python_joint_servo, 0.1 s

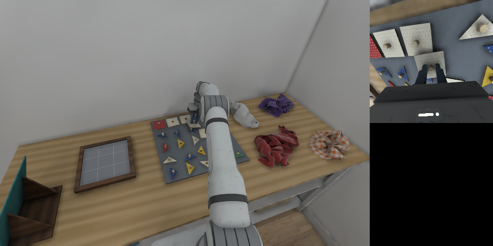R joints 17 74 43 12 73 -19, 752 -159 838, -9 24 -97, -5 -97 -23, 21. Torso joints 541. Base. Camera 3 126 1577, 70 -21 -68, -29 -96 0
arm.servo_j([0.289, 1.286, 0.751, 0.213, 1.268, -0.333])
arm.gripper.move(0.021)
torso.move(0.541)
base.move(0.000, 0.000, 0.000)

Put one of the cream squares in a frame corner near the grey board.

arm.servo_j([0.289, 1.286, 0.749, 0.212, 1.270, -0.332])
arm.gripper.move(0.000)
